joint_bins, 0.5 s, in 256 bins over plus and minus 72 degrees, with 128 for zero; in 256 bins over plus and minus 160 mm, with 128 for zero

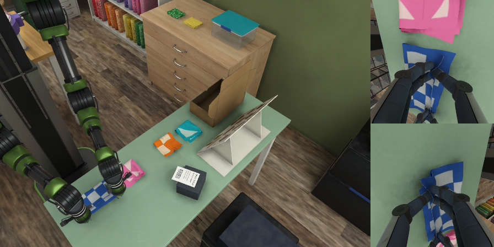R joints -13 25 58 -1 -67 -163, 567 -84 27, -42 9 -90, -91 3 42, 0, tips 0 -6 146, 12 3 147, -12 4 147. L joints -15 26 57 -1 -67 -162, 567 68 29, -42 -6 -90, 90 1 -43, 0, tips 0 6 146, 12 -5 148, -12 -5 148. Torso joints 723. Base. Camera 1192 -99 1204, -45 46 -77, 69 72 2

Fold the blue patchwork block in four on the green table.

124 106 177 118 129 131 1 128 128 128 128 128 128 128 128 128 123 106 177 117 128 133 0 128 128 128 128 128 128 128 128 128 128 128 128 128
